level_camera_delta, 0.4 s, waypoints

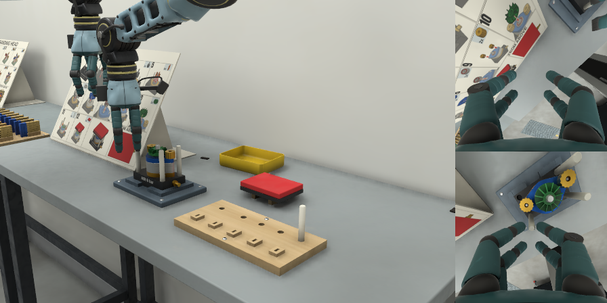R -210 277 971, 1 100 -2, 25 -2 -97, 16, tips 19 -16 131, 19 16 131, -19 15 131, -19 -15 131. L -316 188 1132, 0 100 0, -13 0 -99, 44, tips 19 30 131, 19 -30 131, -19 -31 131, -19 30 131. Base. Camera 1258, 0 29 96, 100 1 0

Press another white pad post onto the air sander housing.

R500485500500500500499t500500500i500500500m500500500r500499500 L500500500500500500499t500499500i500500500m500500500r500500500 B500500500
